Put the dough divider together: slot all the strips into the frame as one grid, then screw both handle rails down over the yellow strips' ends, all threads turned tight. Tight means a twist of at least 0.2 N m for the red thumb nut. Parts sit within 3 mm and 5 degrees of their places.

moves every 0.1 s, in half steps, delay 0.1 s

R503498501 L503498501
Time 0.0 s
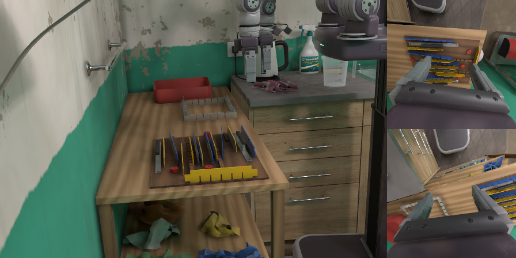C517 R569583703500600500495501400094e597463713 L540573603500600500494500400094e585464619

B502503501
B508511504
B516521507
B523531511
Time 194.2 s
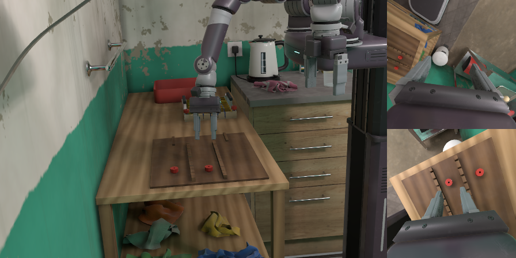C517 R502617586496594465401500513041e536506629 L576566519500600500541500409094e592452557

R501560478496494501500
R500548494496498501500
R498526501
R499510503
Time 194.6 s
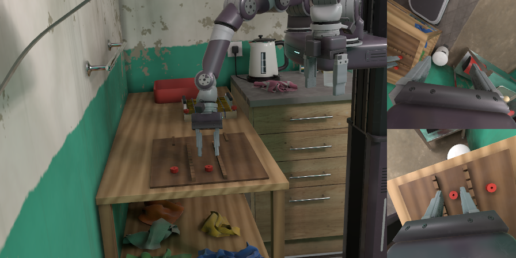C517 R503629578498592462400500505041e537520627 L576566519500600500541500409094e592452557

R499502503
hold
hold
hold
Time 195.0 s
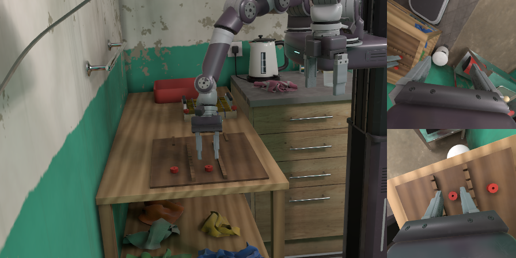C517 R503629578498592461400500506041e537521627 L576566519500600500541500409094e592452557

hold
R501498504
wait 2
R503506503
R503516503
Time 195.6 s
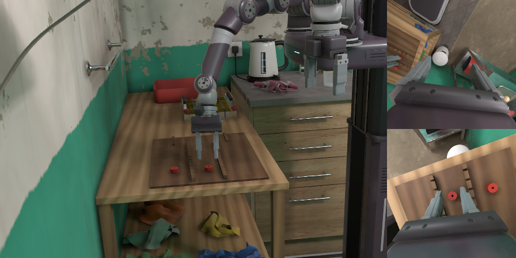C517 R503629578498592461400500506041e537521627 L576566519500600500541500409094e592452557

R501524504
R502526506
R503526503
R503524503
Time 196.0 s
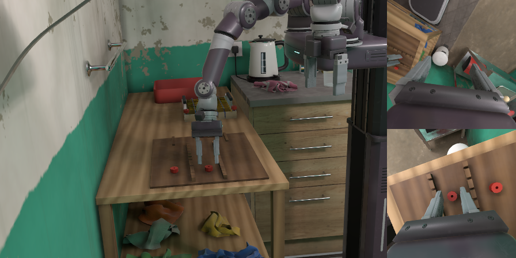C517 R503635579498592461400500506041e537527627 L576566519500600500541500409094e592452557

R501514502
R501506502
hold
hold
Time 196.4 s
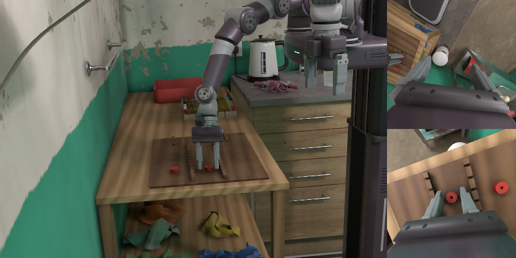C517 R503638579498592461400500506041e537530627 L576566519500600500541500409094e592452557

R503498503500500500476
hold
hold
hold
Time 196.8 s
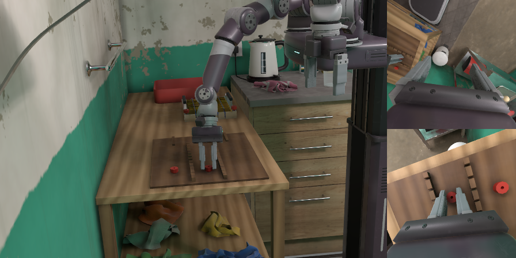C517 R503638579498592461400500506025e537530627 L576566519500600500541500409094e592452557

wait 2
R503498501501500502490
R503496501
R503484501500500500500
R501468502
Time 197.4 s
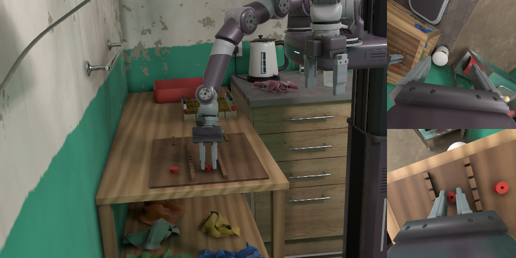C517 R503637579497592462400499506025e537529627 L576566519500600500541500409094e592452557

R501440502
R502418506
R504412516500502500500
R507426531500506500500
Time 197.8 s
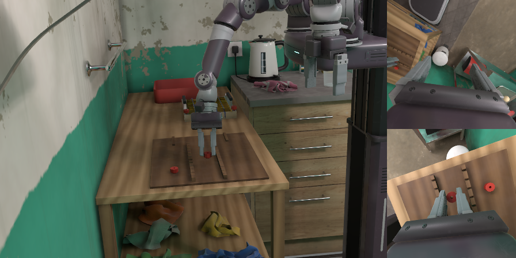C517 R503622580496592461400499507026e537513627 L576566519500600500541500409094e592452557

R510452558499510498500
R511478585501514497500
R512494604502518499500
R515498612500520500500
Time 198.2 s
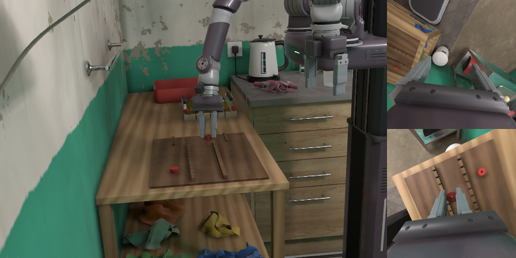C517 R504616593494592462401500515025e536503633 L576566519500600500541500409094e592452557

R517500617500522500500
R517500617502522499500
R516500615502522499500
R514500616502520499500
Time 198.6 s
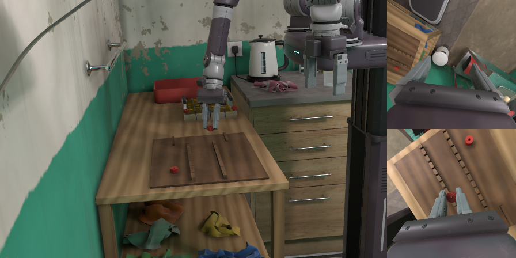C517 R508616617488592463405500530025e537498646 L576566519500600500541500409094e592452557

R514500616502520499500
R515500618502522499500
R516500615502522499500
R517500617503522501500
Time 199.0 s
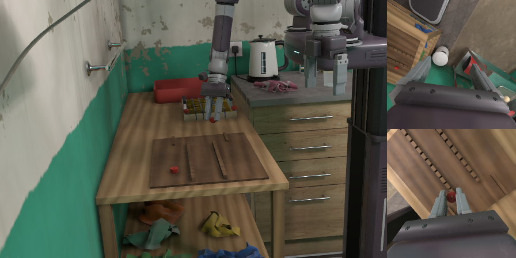C517 R511616641483592465410500545025e539496663 L576566519500600500541500409094e592452556

R514500616501522502500
R514500616500522500500
R515500618502520499500
R515500618502520499500
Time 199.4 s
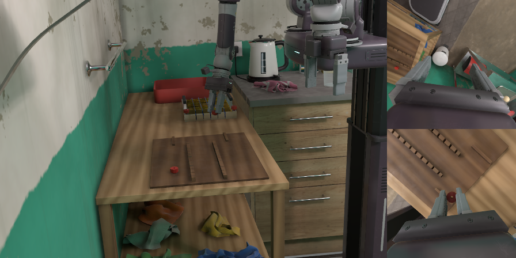C517 R514616668477592468419500559025e542495684 L576566519500600500541500409094e592452556

R517500617502522499500
R516500615502522499500
R516500615502522499500
R517500617502522499500
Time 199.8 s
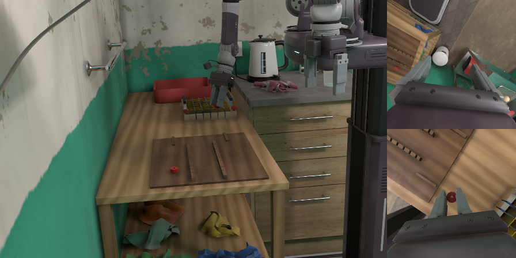C517 R517616692472592472430500571025e546495702 L576566519500600500541500409094e592452556

R517500617502522499500
R515500618502522499500
R516500615502522499500
R517500617502522499500
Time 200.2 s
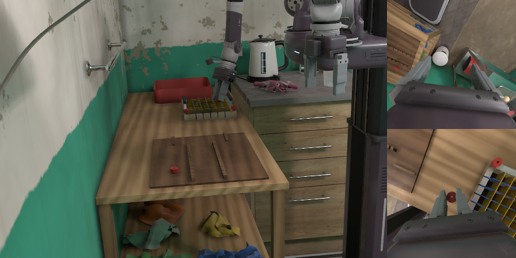C517 R521616716468592477442500581025e551496718 L576566519500600500541500409094e592452556

R517500617502522499500
R515500614502520499500
R516498615500522500500
R516498615500522500500
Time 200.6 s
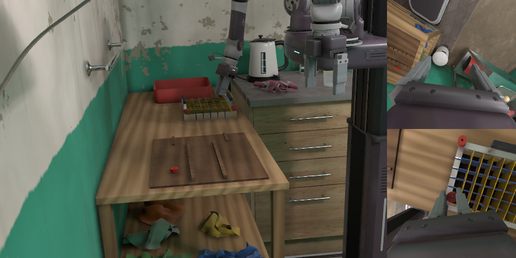C517 R524616740465592482455501589025e557498732 L576566519500600500541500409094e592452556

R517498617502522499500
R516500615502522499500
R516498615502522499500
R516498611502522499500
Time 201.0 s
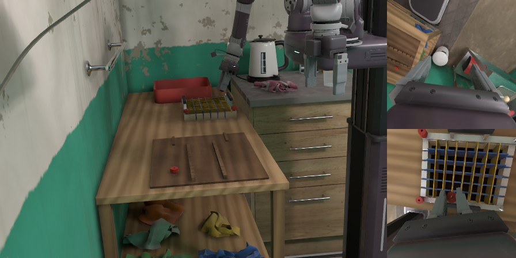C517 R527616762463592487468501595025e562501741 L576566519500600500541500409094e592452556

R517498613502522499500
R515500614501520502500
R516502609501520502500
R515508601502520499500
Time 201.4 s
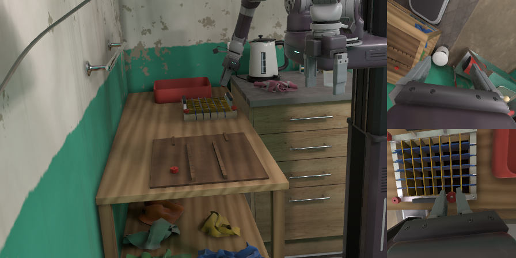C517 R530616789462592493485501599025e569512750 L576566519500600500541500409094e592452556

R511526577502516499500
R507542550503510501500
R504542524
R501532508
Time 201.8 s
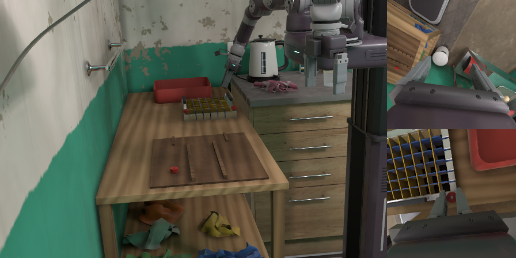C517 R532623801461592496492501600025e572524752 L576566520500600500541500409094e592452557

R498514501
hold
R501498497
hold
hold
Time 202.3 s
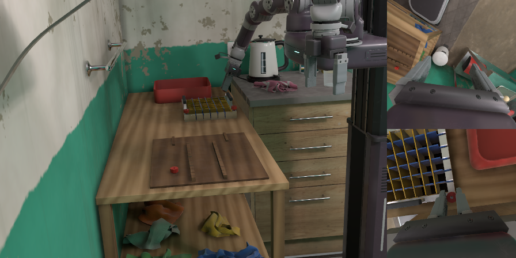C517 R532626801461592497493500600025e572530752 L576566519500600500541500409094e592452557

hold
R499498496
hold
hold
R501496497500502500500
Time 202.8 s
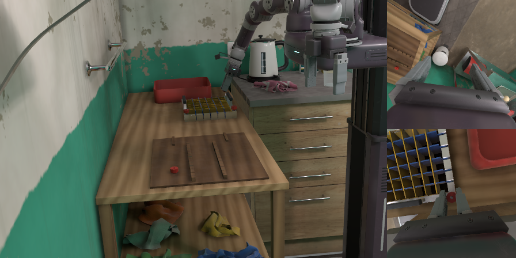C517 R532626801461592497493500600025e572530752 L576566519500600500541500409094e592452557

hold
R501498497500500500500
R501502497
R503506497
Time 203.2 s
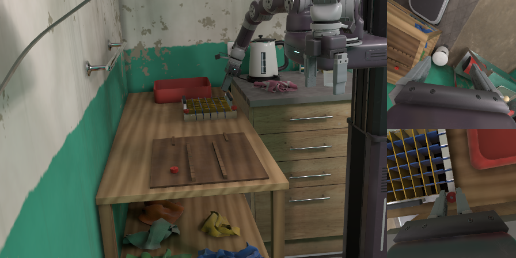C517 R532626801461592497493500600025e572530752 L576566519500600500541500409094e592452557

R503510497502500499500
R503514497
R501516496
R501514497
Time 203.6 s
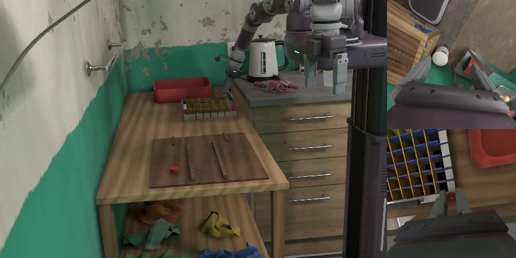C517 R532629801462592497493500600025e572532752 L576566519500600500541500409094e592452557

R501508497
hold
R499498498
hold
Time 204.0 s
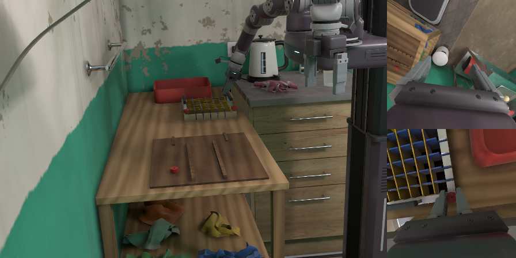C517 R533631801462592498493500600025e572534751 L576566520500600500541500409094e592452557

hold
R499498498500500500510
R499498498500500500507
hold
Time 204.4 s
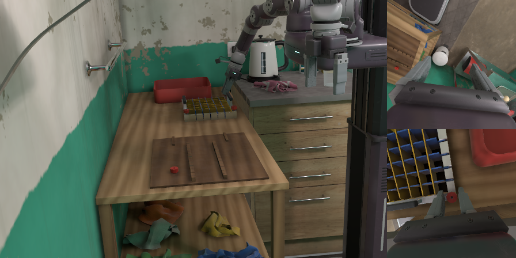C517 R532631801462592497493500600035e572535751 L576566520500600500541500409094e592452557

hold
R501490497
R502476499
R501456496
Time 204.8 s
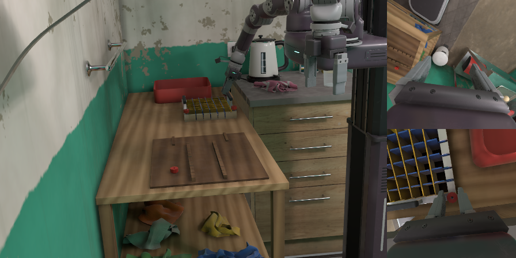C517 R532629801462592498493500600032e572532751 L576566520500600500541500409094e592452557

R498434488
R492430465500496500510
R485452433498492501500
R478474410499488503500
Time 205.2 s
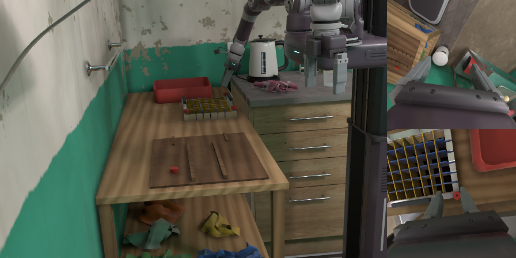C517 R530617794461592497491500600042e570514751 L576566519500600500541500409094e592452556

R474488397499488503500
R472496391499488503500
R471498389499486503500
R473498389499486503500
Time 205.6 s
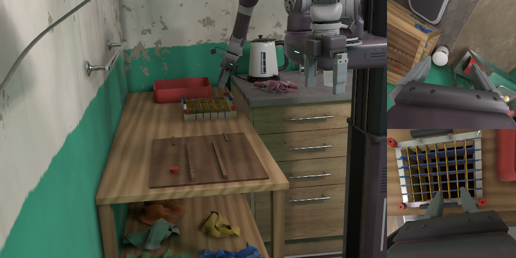C517 R525616774460591494483499599042e565506746 L576566519500600500541500409094e592452557

R473498389497486503500
R473498389497486503500
R471500389499486503500e466484453
R471500389499486503500e465488451
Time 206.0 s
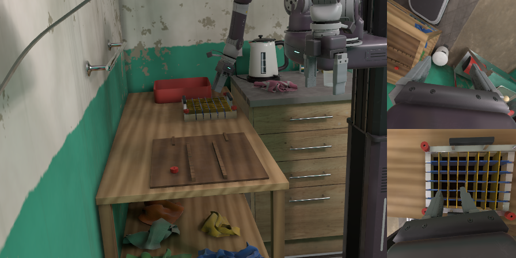C517 R519616751459591489473500596042e559500736 L576566519500600500541500409094e592452557

R473498391497486503500e467488448
R473498389497486503500e470494441 Le500502500
R471498389498488505500e471496438
R473498389498488505500e473498431 Le500502500
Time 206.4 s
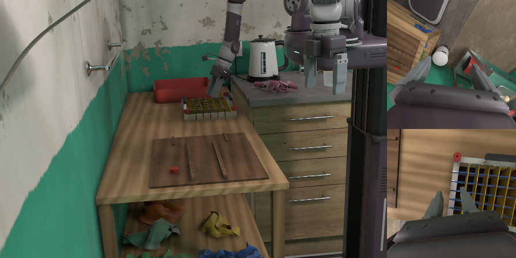C517 R512616724459590484463500593042e550498721 L576566519500600500541500409094e592452557

R473498391499486503500
R473498391499486503500
R472496393497486503500
R472496391497486503500
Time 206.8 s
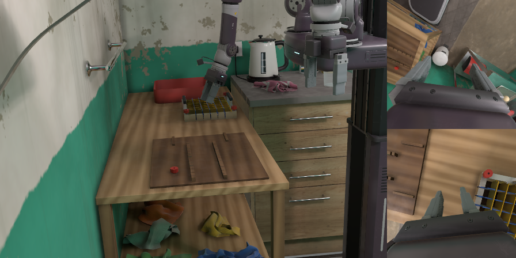C517 R507616704459589480455499589042e546498709 L576566519500600500541500409094e592452557

R473498389497486503500
R473498391497488503500
R473498389495486504500
R471496389495486504500
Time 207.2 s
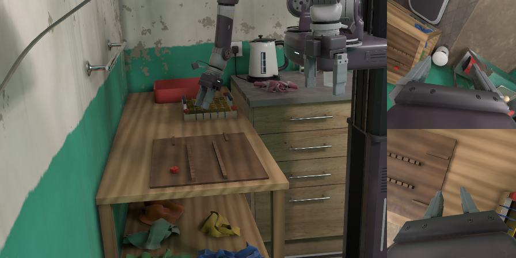C517 R501616681460588475447499585042e542498693 L576566519500600500541500409094e592452557

R473498389497486503500
R473498389497486503500
R473498391497486503500
R474496392497488503500
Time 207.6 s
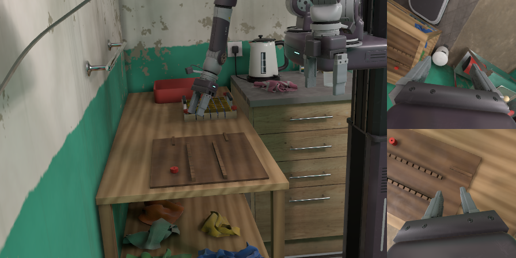C517 R495616657461587470438500579042e539500677 L576566519500600500541500409094e592452557

R472494391495488504500
R473496389495486504500
R473498391495486504500
R474498392497486503500
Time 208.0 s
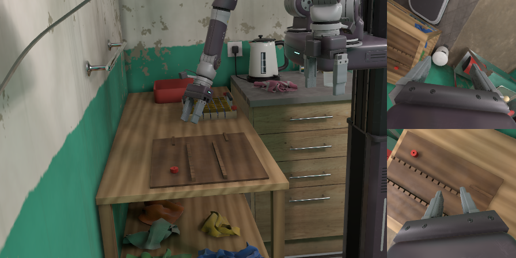C517 R489616634462586465431499572042e537502663 L576566519500600500541500409094e592452557

R473496391496486501500
R474496392496488501500
R474496392495488504500
R474496392495486504500
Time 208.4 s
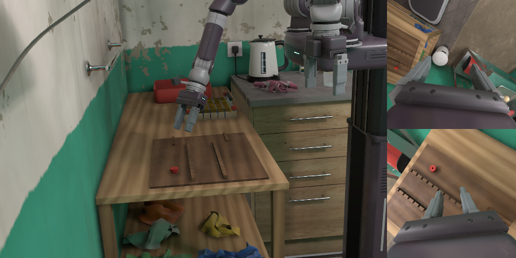C517 R483616611465585460425500566042e535506649 L576566519500600500541500409094e592452557

R474496392496486501500
R474502397496488501500
R476512404497488503500
R483530428497490503500
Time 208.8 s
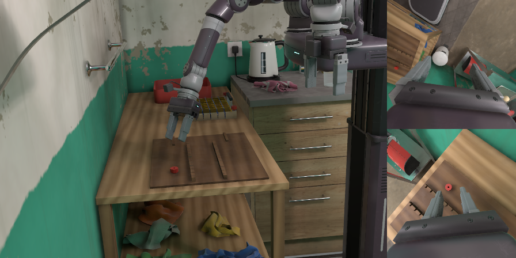C517 R477617588468584455419500558042e532512637 L576566519500600500541500409094e592452557

R489552457
R494556483
R497542497
R496524501498500501500
